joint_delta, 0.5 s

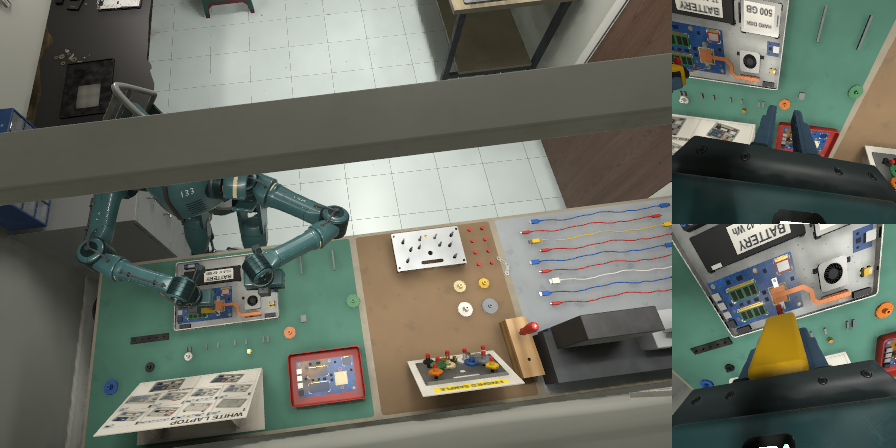R joints 95 -9 -88 71 94 -93 70, 425 132 174, 2 0 -100, -18 98 0, 42. L joints 89 75 -61 116 -78 115 -126, 359 354 262, 0 0 -100, -18 98 0, 22. Torso joints 380. Base. Camera 659 643 1529, -39 -9 -92, -14 99 -3

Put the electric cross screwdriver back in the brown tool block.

R561574555589534443541491 L500499500501500500501500
